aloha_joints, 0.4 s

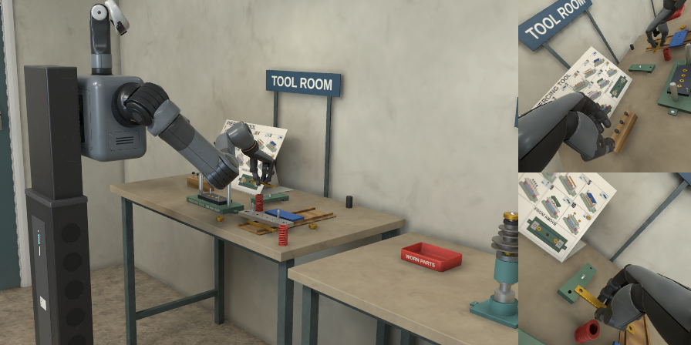R joints 38 24 -46 93 12 -76 57, 643 -52 909, 4 1 -100, 100 -2 4, 8, tips 17 33 124, 24 58 125, 6 58 124, -14 43 56. L joints 14 56 4 106 69 -79 -10, 570 390 1013, -1 0 -100, -89 46 0, 18, tips 17 -30 123, 25 -64 124, 6 -64 125, -13 -40 67. Torso joints 686. Base. Camera -764 -1735 1393, 63 75 -20, 77 -64 1
[0.237, 0.986, 0.072, 1.854, 1.196, -1.373, -0.176, 0.18, 0.017, -0.030, 0.123, 0.025, -0.064, 0.124, 0.006, -0.064, 0.125, -0.013, -0.040, 0.067, 0.662, 0.425, -0.806, 1.619, 0.210, -1.334, 0.998, 0.08, 0.017, 0.033, 0.124, 0.024, 0.058, 0.125, 0.006, 0.058, 0.124, -0.014, 0.043, 0.056, 0.686, 0.000, 0.000, 0.000]

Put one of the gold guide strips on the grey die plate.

[0.236, 0.985, 0.072, 1.854, 1.196, -1.372, -0.176, 0.18, 0.017, -0.030, 0.123, 0.025, -0.064, 0.124, 0.006, -0.064, 0.125, -0.013, -0.040, 0.066, 0.689, 0.271, -0.914, 1.630, 0.116, -1.473, 1.131, 0.00, 0.020, 0.050, 0.119, 0.023, 0.048, 0.122, 0.006, 0.052, 0.122, -0.013, 0.043, 0.056, 0.686, 0.000, 0.000, 0.000]
